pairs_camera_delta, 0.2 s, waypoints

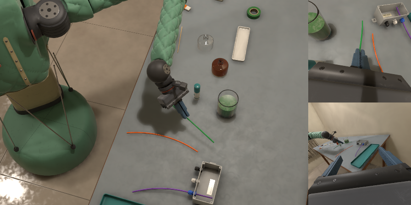R -320 406 1368, 93 -32 21, 38 79 -47, 110. L 120 47 1682, 50 78 37, -73 61 -30, 3. Camera 2334, -6 -50 -86

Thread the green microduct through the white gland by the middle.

R: position x=+0 y=+0 z=+0 rotation rx=+0.0 ry=+0.1 rz=+0.0 | L: position x=-1 y=-1 z=-4 rotation rx=-0.1 ry=+0.0 rz=+0.0 grip=-3
